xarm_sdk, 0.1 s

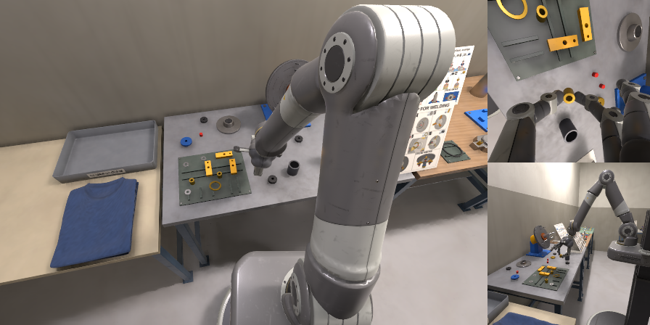R 551 97 971, 40 6 -91, 91 -13 39, 16, tips 0 -20 175, 30 94 177, 0 19 178, -30 95 176. Base. Head 0 54. Camera 14 156 1694, 59 0 -81, 0 -100 0
arm.set_servo_cartesian([550.7, 96.9, 971.2, 156.9, -6.2, 84.4])
arm.set_gripper_position(88)
arm.move_thumb(0.0, -20.4, 175.4)
arm.move_index(30.3, 94.4, 176.6)
arm.move_middle(0.0, 18.8, 177.9)
arm.move_ring(-30.3, 94.6, 176.2)
base.move(0.0, 0.0, 0.0)
head.move(-0.1, 53.9)

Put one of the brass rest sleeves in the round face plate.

arm.set_servo_cartesian([555.0, 92.0, 975.1, 155.4, -6.3, 84.1])
arm.set_gripper_position(8)
arm.move_thumb(0.0, -11.7, 172.5)
arm.move_index(30.3, 94.2, 176.7)
arm.move_middle(0.0, 4.7, 172.8)
arm.move_ring(-30.3, 94.2, 176.3)
base.move(-0.1, 0.0, 0.0)
